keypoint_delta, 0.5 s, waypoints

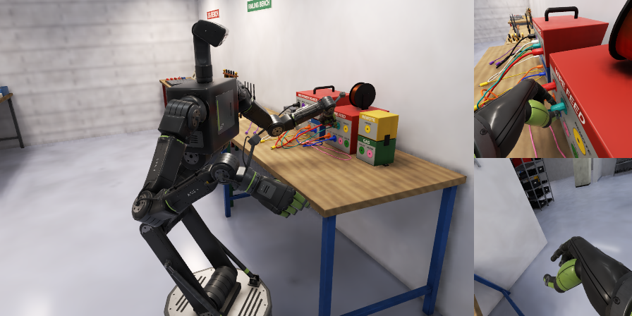R 147 436 829, 64 61 46, 58 1 -81, 19, tips 14 23 124, 15 71 125, 6 44 74, -10 40 66, -22 39 59. L 517 515 1861, 52 83 20, 34 1 -94, 2, tips 15 -36 125, 15 -62 126, 7 -45 63, -10 -43 56, -22 -42 51. Base. Camera 1457, -2 34 94, 100 5 0

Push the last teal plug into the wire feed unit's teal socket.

R501500500t500500500i500500500m500500500r500500500l500500500 L501501500507499480494499517t500514500i500487499m500501504r500501503l500501503 B500500501
